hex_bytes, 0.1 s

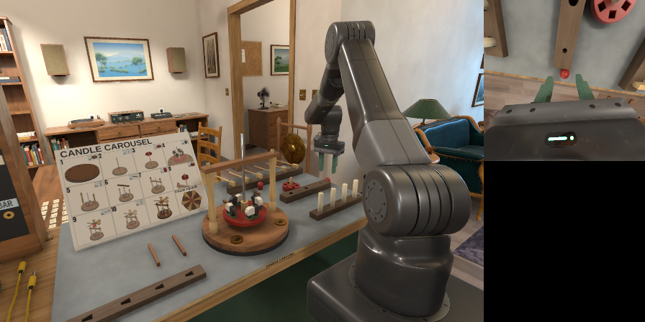R 342 373 1007, 0 100 0, -73 0 68, 43. Base. Camera 1319, -1 31 95, 100 4 0

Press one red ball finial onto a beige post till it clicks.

7F78058088008008009C3800800800
